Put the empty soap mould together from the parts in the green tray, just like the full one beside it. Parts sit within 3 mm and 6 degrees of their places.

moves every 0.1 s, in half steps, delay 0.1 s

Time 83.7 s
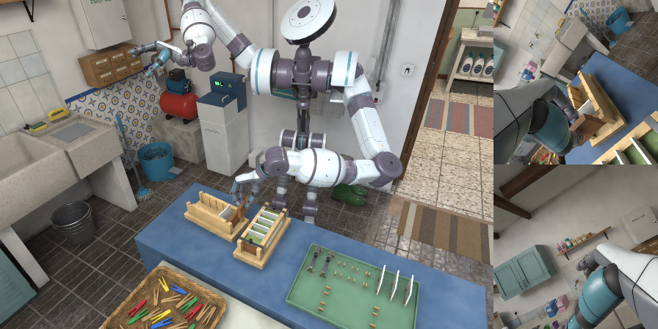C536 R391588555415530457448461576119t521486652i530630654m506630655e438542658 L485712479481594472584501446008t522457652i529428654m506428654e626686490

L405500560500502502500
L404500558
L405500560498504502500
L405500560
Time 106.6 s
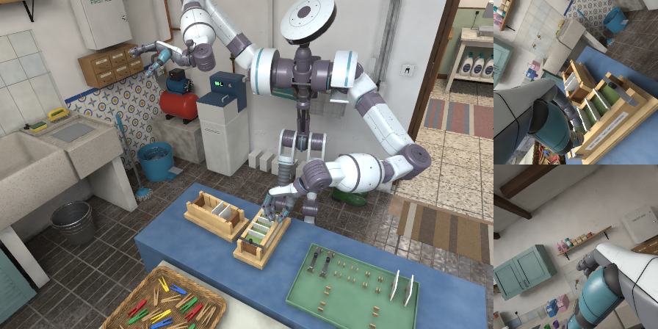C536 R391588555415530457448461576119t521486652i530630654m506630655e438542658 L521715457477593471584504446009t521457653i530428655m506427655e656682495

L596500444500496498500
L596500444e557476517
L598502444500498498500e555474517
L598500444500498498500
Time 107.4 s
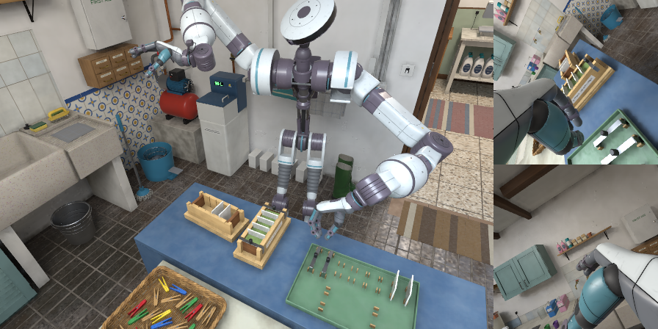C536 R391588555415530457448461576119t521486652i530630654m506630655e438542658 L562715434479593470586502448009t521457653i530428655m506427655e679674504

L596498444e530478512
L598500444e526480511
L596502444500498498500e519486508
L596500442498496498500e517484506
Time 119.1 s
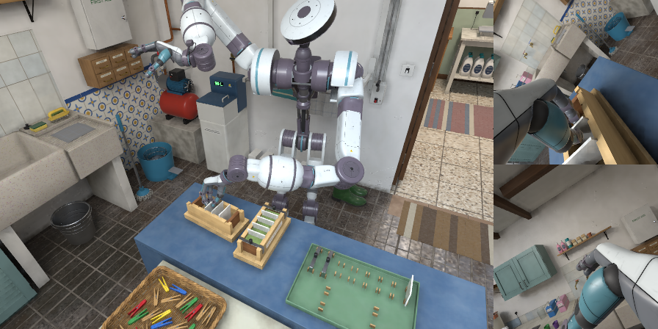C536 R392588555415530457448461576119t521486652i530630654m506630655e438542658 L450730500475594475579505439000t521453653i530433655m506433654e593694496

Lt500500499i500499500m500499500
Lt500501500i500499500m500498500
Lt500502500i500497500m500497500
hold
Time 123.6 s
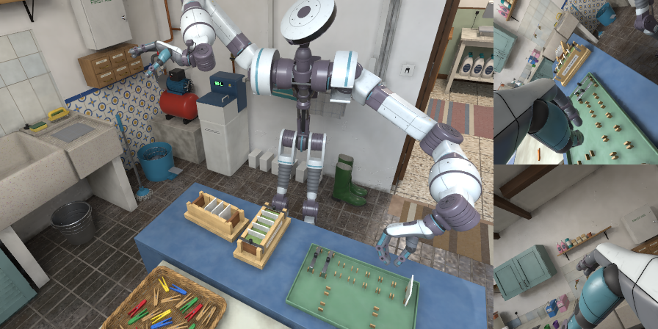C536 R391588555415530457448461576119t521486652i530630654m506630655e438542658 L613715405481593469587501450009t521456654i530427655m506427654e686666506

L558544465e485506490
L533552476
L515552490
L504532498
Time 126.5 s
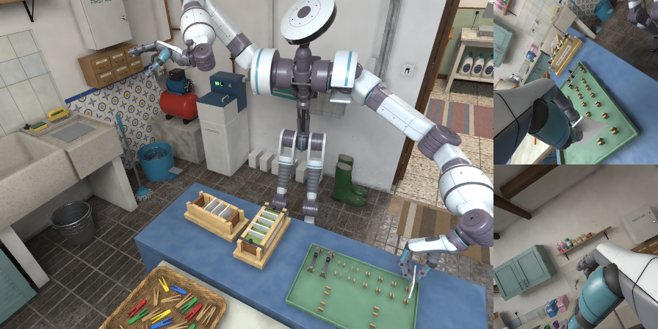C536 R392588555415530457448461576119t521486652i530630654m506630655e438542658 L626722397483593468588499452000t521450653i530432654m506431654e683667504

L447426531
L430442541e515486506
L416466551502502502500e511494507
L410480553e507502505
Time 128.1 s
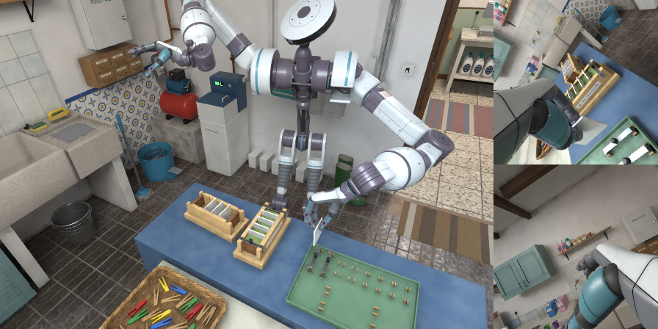C536 R391588555415530457448461576119t521486652i530630654m506630655e438542658 L553706440480593469585500447000t521450653i530432654m506431654e676671501

L404500558e449512478
L404500558500502502500e445512477
L404498558500504502500e441514477
L405502560e437518478
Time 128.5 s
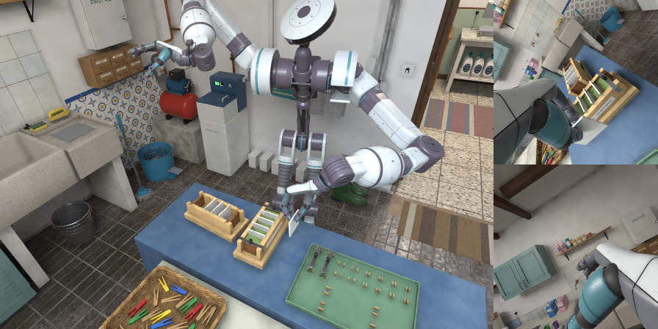C536 R391588555415530457448461576119t521486652i530630654m506630655e438542658 L533706452480593469584500446000t521450653i530432654m506431654e665674496

L404498558500502502500e433514478
L404500558500502502500e429514480
L404500558500502502500
L404500558500502502500
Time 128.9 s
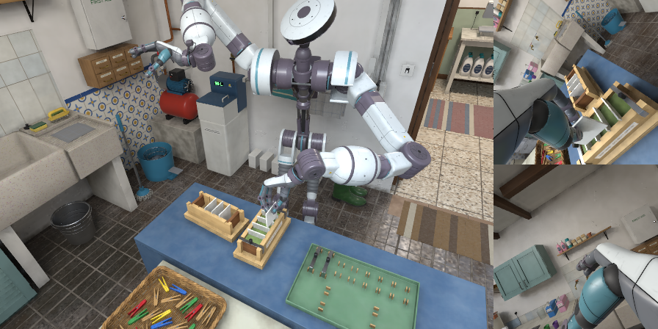C536 R391588555415530457448461576119t521486652i530630654m506630655e438542658 L513706464479593470583501444000t521450653i530432654m506431654e651677491

L404500558500504502500
L402500558
L402500558500502502500
L405502560e414506492
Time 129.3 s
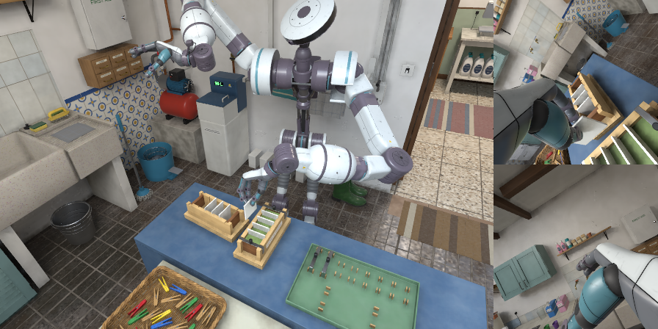C536 R391588555415530457448461576119t521486652i530630654m506630655e438542658 L492706476478593471582501443000t521450653i530432654m506431654e634680488

L406500558500502502500
L404498558
L404498558500504502500
L405500560
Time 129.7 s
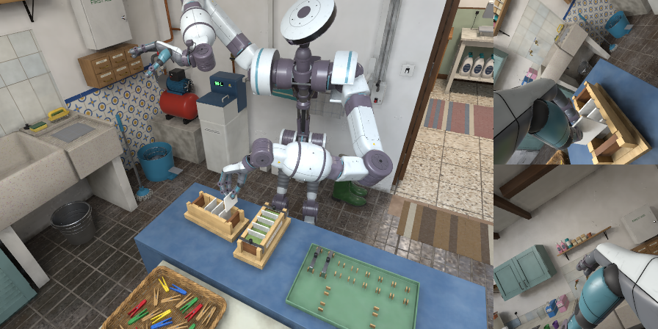C536 R392588555415530457448461576119t521486652i530630654m506630655e438542658 L472706488477593471581502442000t521450653i530432654m506431654e615681487

L404500558
L406500558500502502500
L412502555
L421508548
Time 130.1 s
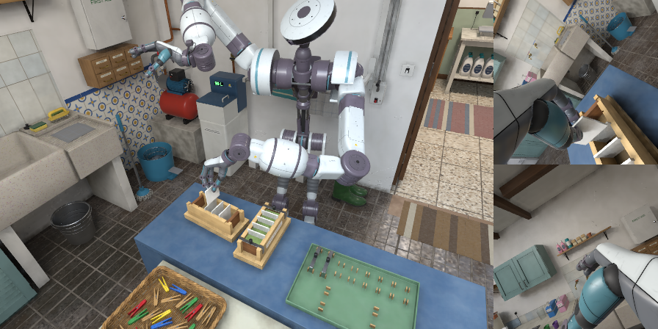C536 R391588555415530457448461576119t521486652i530630654m506630655e438542658 L452707500476593472580502440000t521450653i530432654m506431654e594682489

L446518533e451502514
L472526516
L493520505500502502500
L500508500
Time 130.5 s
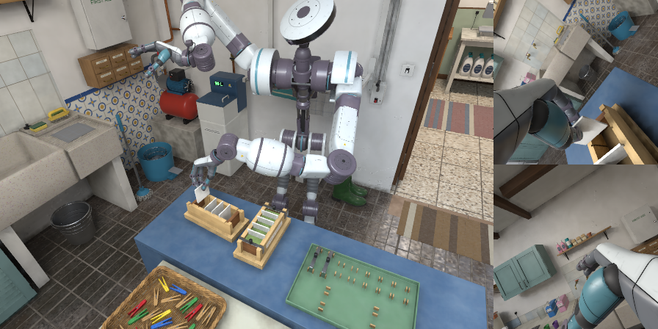C536 R391589555415530457448461576119t521486652i530630654m506630655e438542658 L441711506476593472580502440000t521450653i530432654m506431654e583682492

hold
hold
L502506498500498502500
L501512496502496502500
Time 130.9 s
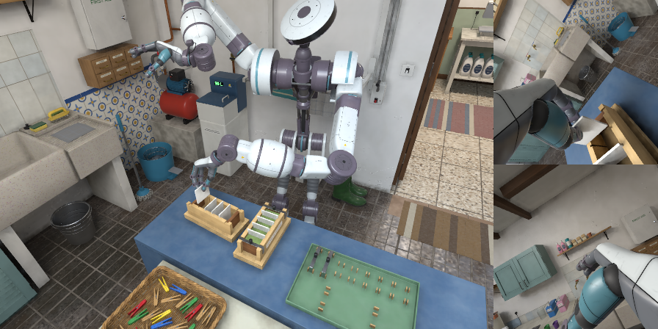C536 R392588555415530457448461576119t521486652i530630654m506630655e438542658 L442711506475593472580503440000t521450653i530432654m506431654e583683492

L503516496502496502500
L501514496502496502500
hold
L500502498
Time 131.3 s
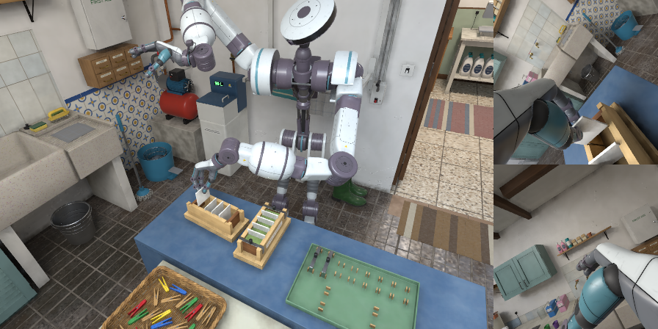C536 R391588555415530457448461576119t521486652i530630654m506630655e438542658 L442714505475593473581505442000t521450653i530432654m506431654e584685493

hold
hold
L500502500
L500504500
L500506500
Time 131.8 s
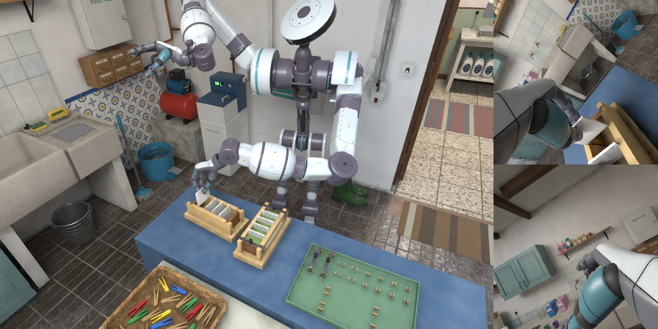C536 R391588555415530457448461576119t521486652i530630654m506630655e438542658 L442714505475593473581505442000t521450653i530432654m506431654e585686493

L500506500
L500508502
L500508502
L500506500
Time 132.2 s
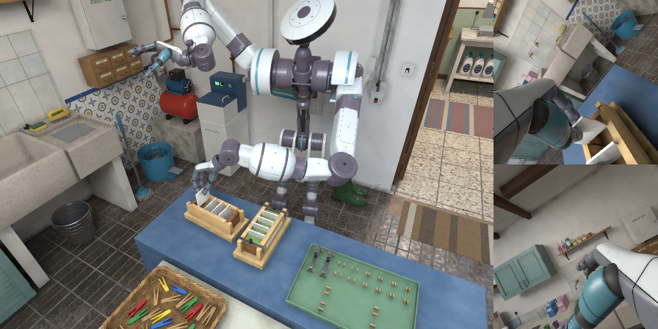C536 R391588555415530457448461576119t521486652i530630654m506630655e438542658 L442716505475593473581505442000t521450653i530432654m506431654e585686494

hold
hold
hold
L500504500
L500510500
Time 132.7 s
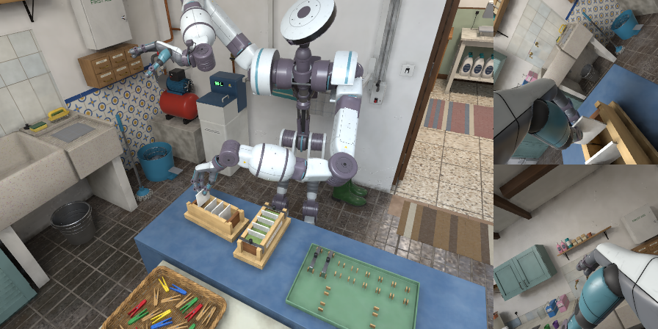C536 R391588555415530457448461576119t521486652i530630654m506630655e438542658 L442716505475593473581505442000t521450653i530432654m506431654e585687494

L500518500
L500524500
L500530500
L500532500
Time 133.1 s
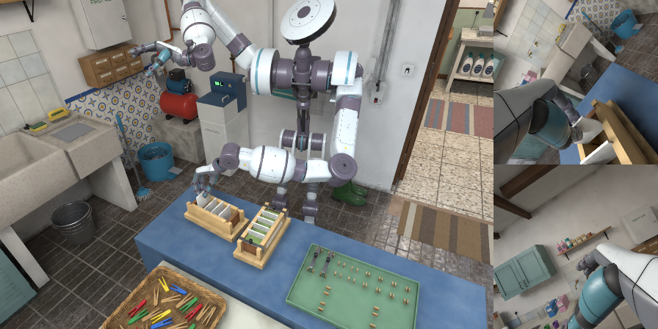C536 R391588555415530457448461576119t521486652i530630654m506630655e438542658 L442720505475593473581505442000t521450653i530432654m506431654e585688495

L500534500
L500532500
L500530500
L500524500
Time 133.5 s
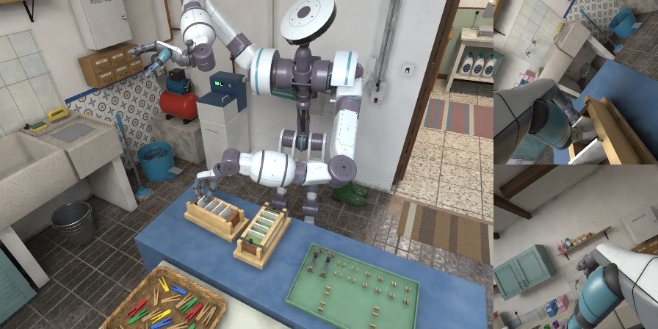C536 R391588555415530457448461576119t521486652i530630654m506630655e438542658 L442727505475593473581505442000t521450653i530432654m506431654e586692496

L500518500
L500512500
hold
hold
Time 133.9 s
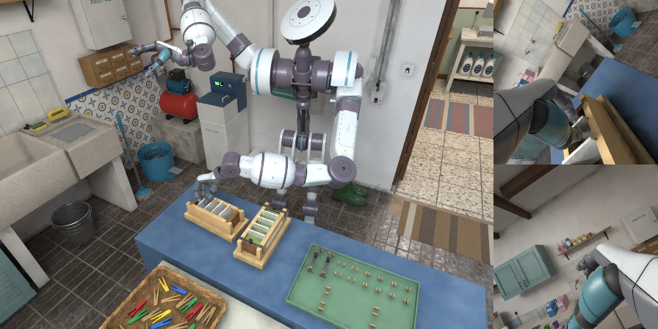C536 R391588555415530457448461576119t521486652i530630654m506630655e438542658 L442730505475593473581505442000t521450653i530432654m506431654e586693497

L500506500
hold
Lt503483494i500511496m500506497
Lt501494498i500504499m500502499
Lt500501500i500499500m500499500
hold
Lt500501500i500499500m500499500
Li500499500m500499500
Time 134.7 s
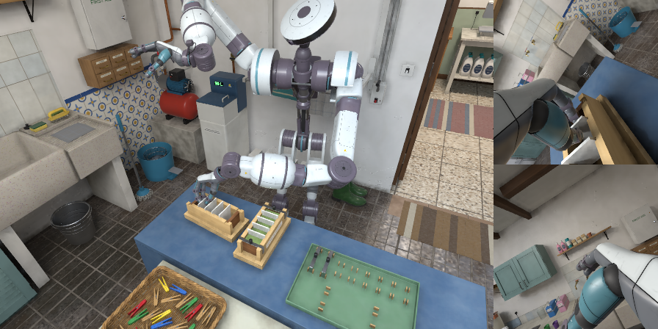C536 R391588555415530457448461576119t521486652i530630654m506630655e438542658 L442731505475593473581505442002t521452653i530430655m506430654e586694498

Lt500502500i500497500m500497500
Lt500502500
hold
Lt500502500m500501500
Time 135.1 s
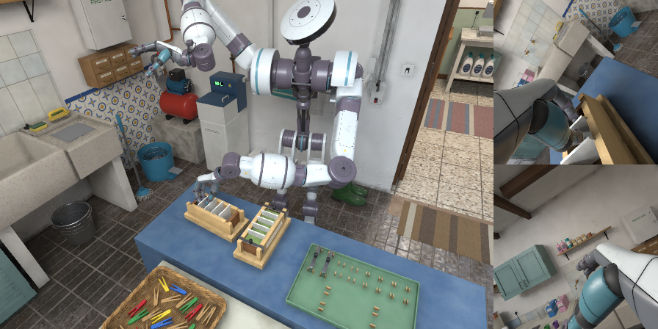C536 R391588555415530457448461576119t521486652i530630654m506630655e438542658 L442731505475593473581505442006t521454653i530428655m506427654e586694498

L500496500t501502500m500501500
L500482500
L502462498500498500500
L509440495502496500500t500501500
L521428487502492500500m500499500
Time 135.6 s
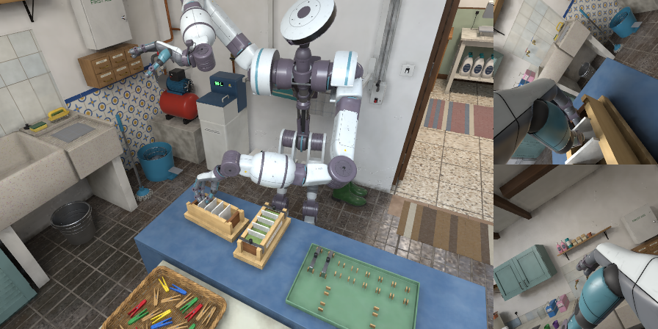C536 R391588555415530457448461576119t521486652i530630654m506630655e438542658 L442727505475593473582505442008t522456653i530427655m506428654e586692497

L545440470504482500500
L569466455508472499500e568494482
L586486447510466501500
L590494445510466501500
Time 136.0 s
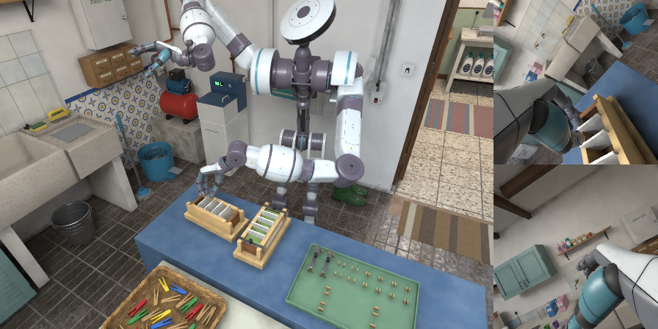C536 R391589555415530457448461576119t521486652i530630654m506630655e438542658 L451716499479594473588507453009t521457653i530427655m506427654e594689493

L590500445510466501500
L588500443508466499500
L588500445508464499500
L588500445508464499500
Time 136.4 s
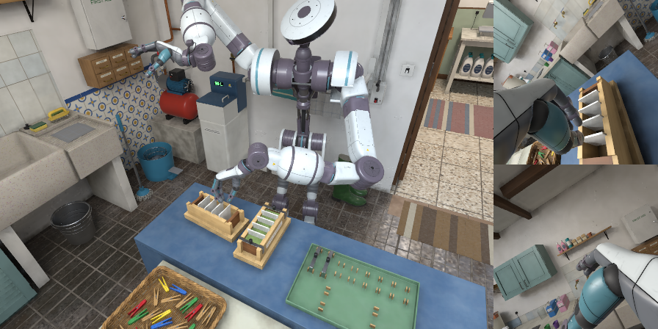C536 R392588555415530457448461576119t521486652i530630654m506630655e438542658 L470715488484596475597510477009t521457653i530427655m506427654e613692493

L588500443508464499500
L590500443510466499500
L590500445510466499500
L588502443508464499500e574496511
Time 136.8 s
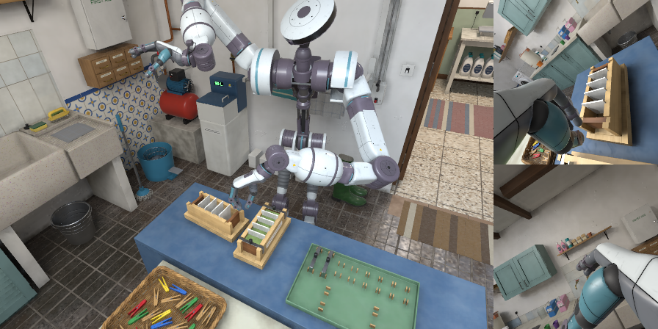C536 R391588555415530457448461576119t521486652i530630654m506630655e438542658 L489715477490597478599511503009t521457653i530427655m506427654e629694495

L588500443508464499500
L588500443508466499500
L588500445508466501500
L590500445508464501500
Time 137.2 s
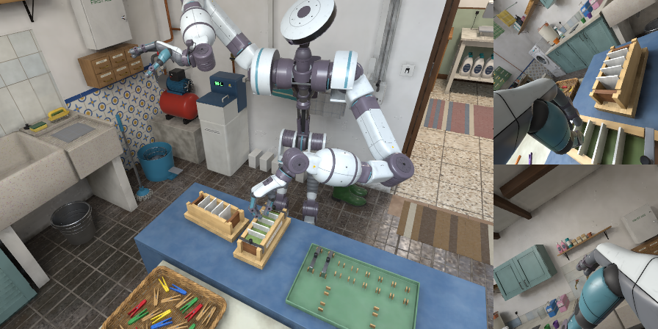C536 R391588555415530457448461576119t521486652i530630654m506630655e438542658 L508715465495598483595510529009t521457653i530427655m506427654e644693498

L592500442510464499500
L590500443510466499500
L590500443508466499500e554484514
L590502443508464499500e552482514
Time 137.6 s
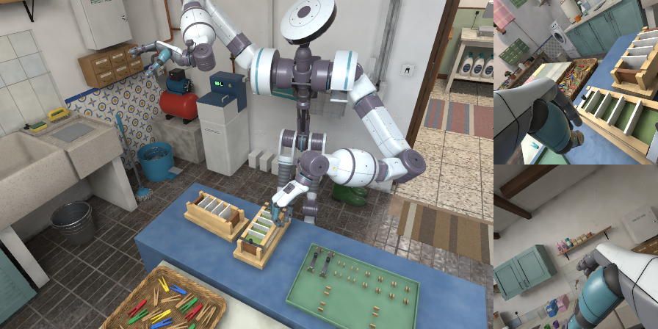C536 R391588555415530457448461576119t521486652i530630654m506630655e438542658 L525715455498599488586508550009t521457653i530427655m506427654e657692502

L590498443508464499500e548482512
L590500445508466499500
L590500443508466499500
L586502445508466499500
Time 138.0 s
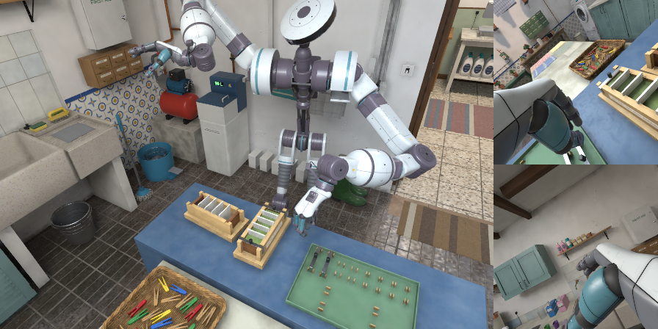C536 R391588555415530457448461576119t521486652i530630654m506630655e438542658 L546715442500600495568503573009t521457653i530427655m506427654e668689505

L577518450508470499500
L564538460506474499500
L539556475504484500500
L519564490
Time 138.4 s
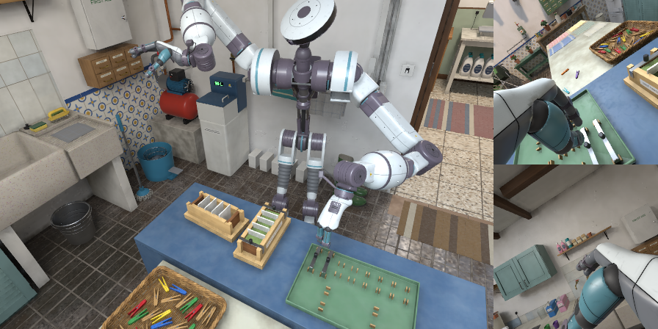C536 R391588555415530457448461576119t521486652i530630654m506630655e438542658 L563719432500600501551499586009t521457653i530427655m506427654e674687509

L506556497500498498500e503512512
L500542500
L498522500
hold
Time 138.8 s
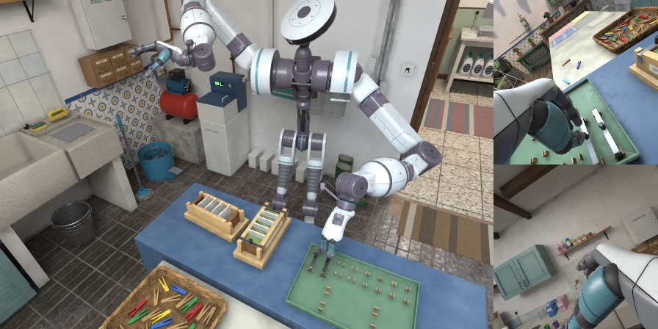C536 R391588555415530457448461576119t521486652i530630654m506630655e438542658 L565730431501600502548498588009t521457653i530427655m506427654e675690511

hold
hold
L501516496498500502500t500504500i500496500m500497500
L501532492t500507500i500493500m500493500
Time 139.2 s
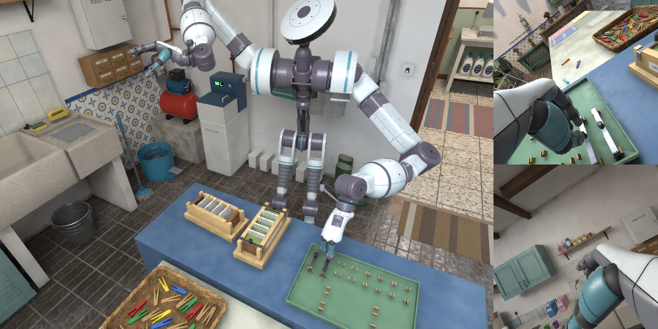C536 R391588555415530457448461576119t521486652i530630654m506630655e438542658 L565731431501600502548498588009t521457653i530427655m506427654e675691512

L501540494498502502500t500508500i500492500m500492500
L500532496
L500530500
L500526500
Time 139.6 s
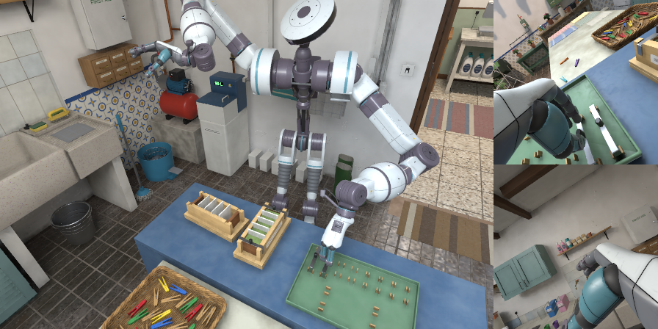C536 R391588555415530457448461576119t521486652i530630654m506630655e438542658 L565738430500600501549499587025t521465653i530420655m506419654e675693514

L500516500
hold
hold
Lt500498500i500502500m500501500
Lt500495500i500505500m500505500
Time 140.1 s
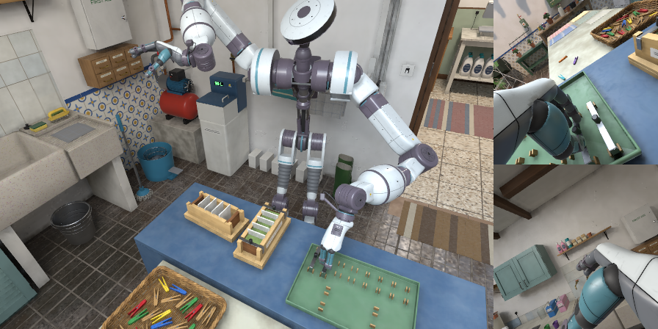C536 R391588555415530457448461576119t521486652i530630654m506630655e438542658 L565741430500600501549499587026t521465653i530419655m506418654e675694514

hold
Lt500495500i500505500m500505500
Lt500496500i500505500m500505500
Lt500496500i500505500m500505500
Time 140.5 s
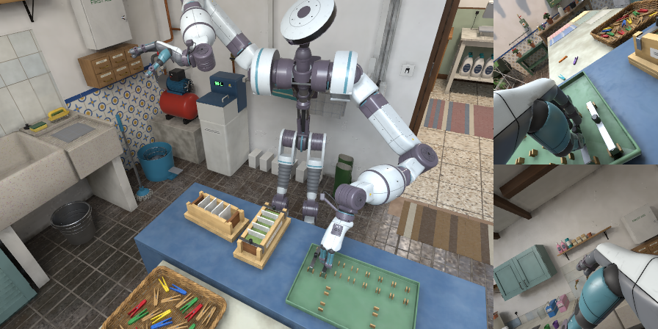C536 R391588555415530457448461576119t521486652i530630654m506630655e438542658 L565741430500600501549499587016t521460653i530424655m506423654e675694514

Lt500496500i500505500m500505500
Lt500496500i500506500m500505500
Lt500498500i500506500m500505500
Lt500501500i500501500m500505500
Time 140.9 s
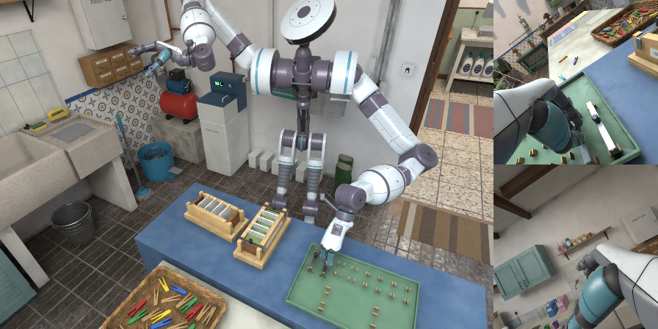C536 R391588555415530457448461576119t521486652i530630654m506630655e438542658 L565741430500600501549499587007t522457653i530429655m506429654e675694514

Lt500499500i500502499m500502500
Lt501493498i500505498m500500499
Lt501489497i499507498m500500499
Lm500501499
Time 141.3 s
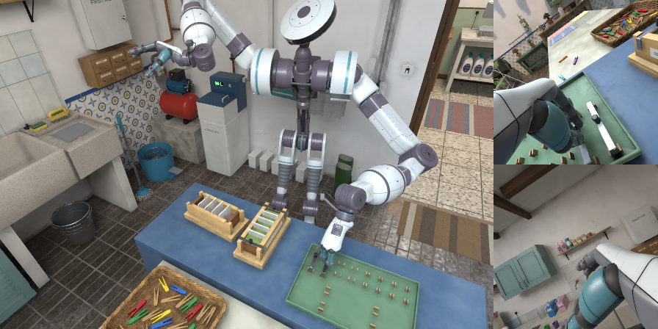C536 R391588555415530457448461576119t521486652i530630654m506630655e438542658 L565741430500600501549499587004t521456653i530432655m506432654e675694514

L500498500m500502499
L500482500i500506498
L500462500m500503499
L498436500t501491497
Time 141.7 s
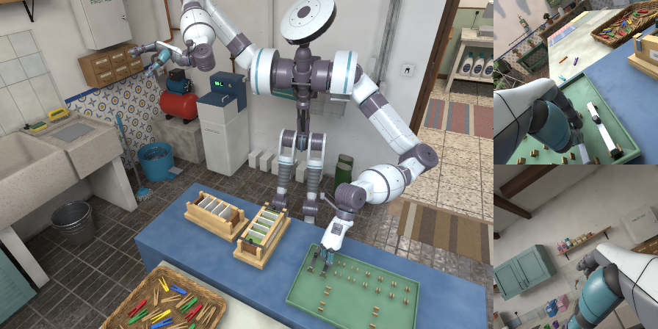C536 R391588555415530457448461576119t521486652i530630654m506630655e438542658 L565739430500600501549500587002t521455653i530433655m506431654e675694514

L494420503
L485412510t501490497i499506498m501504498e495470474
L472414518i499507498m501505498e486474471
L451426528502502502500t500493498i500505498m501504498e472486471
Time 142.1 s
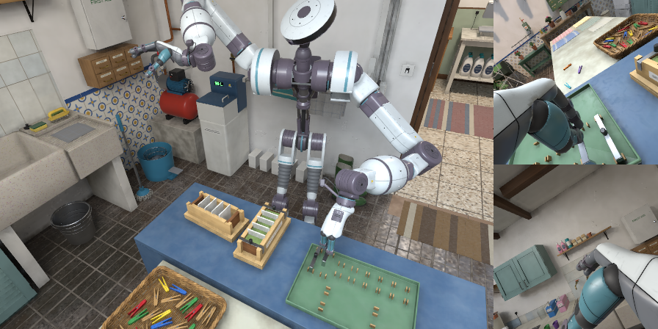C536 R392588555415530457448461576119t521486652i530630654m506630655e438542658 L563723431499600500549500587001t522454653i530434655m506431655e675689511

L434442538502502504500t500492498i500505498m500505498e458498473
L421464546504504503500t500493498i500504498m500504498
L414480551504504503500
L408492554502504504500
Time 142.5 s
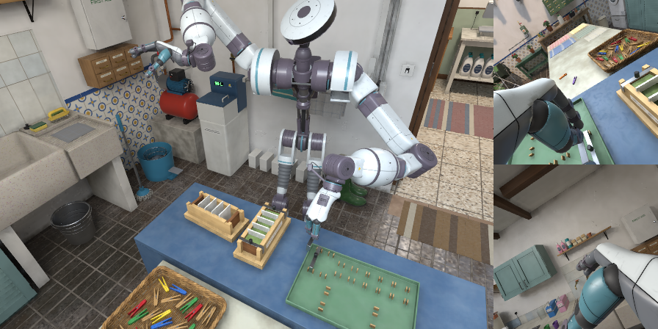C536 R391588555415530457448461576119t521486652i530630654m506630655e438542658 L549712439497600502551500586001t522454653i530434654m505431655e667688505

L406496554502504504500
L406498554503504506500
L406498554503502506500e428520485
L406500554502504504500e426518485
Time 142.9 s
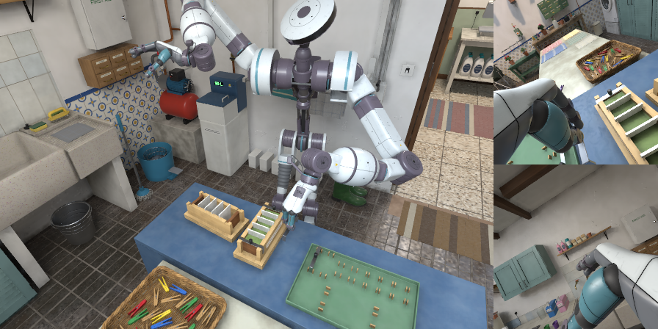C536 R391588555415530457448461576119t521486652i530630654m506630655e438542658 L529711450494600504553500585001t522454653i530434654m505431655e653694501

L406498554502504504500e424516489
L406500554505504505500e423518493
L406500554503504506500
L408502556502504504500
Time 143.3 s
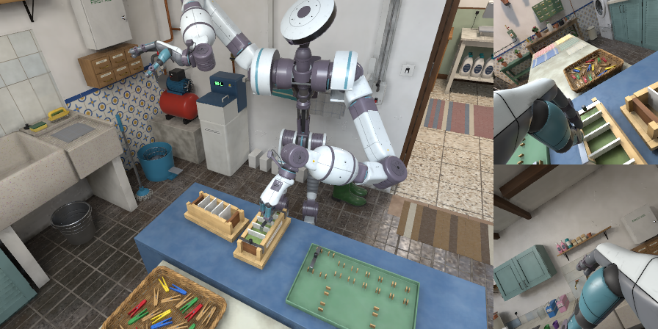C536 R391588555415530457448461576119t521486652i530630654m506630655e438542658 L509711461491599507555499584001t522454653i530434654m505431655e637697499

L408498556502502504500
L406498554503502506500t500492498m501505498
L406500554503504506500e420508504
L412504551503504506500e426506505
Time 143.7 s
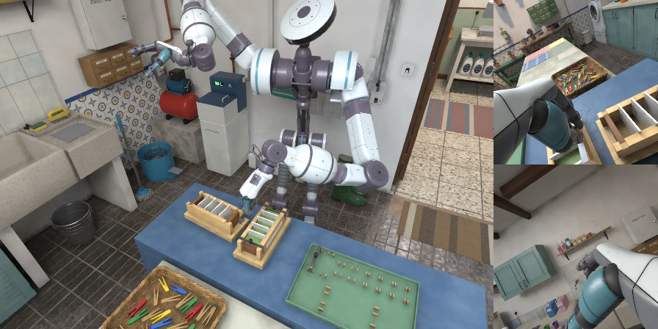C536 R391588555415530457448461576119t521486652i530630654m506630655e438542658 L489711473488599509556499583001t522454653i530434654m506431655e619701499

L423506544
L450522532500502504500t500491497m500506497
L476526515500502502500t499493498
L495522505
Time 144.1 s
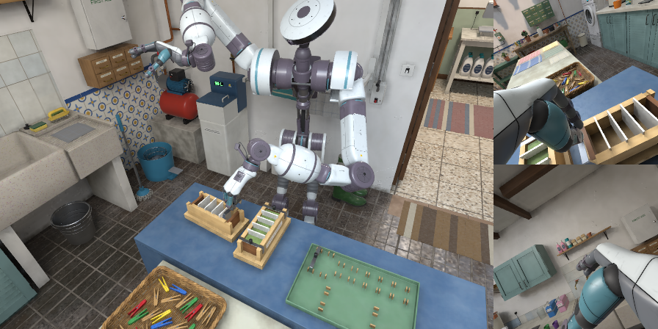C536 R391589555415530457448461576119t521486652i530630654m506630655e438542658 L475714481486598510558500582001t522454653i530434654m506431655e606703500

Li499503499
hold
hold
L496506500498498500500
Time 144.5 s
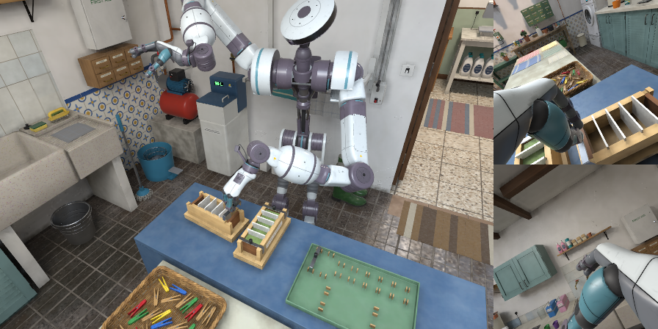C536 R392588555415530457448461576119t521486652i530630654m506630655e438542658 L475716481486598511558500581001t521454653i530434654m505431655e606704501

L494514501496496499500
L496516500496496499500
L500512500498498498500
L500510500
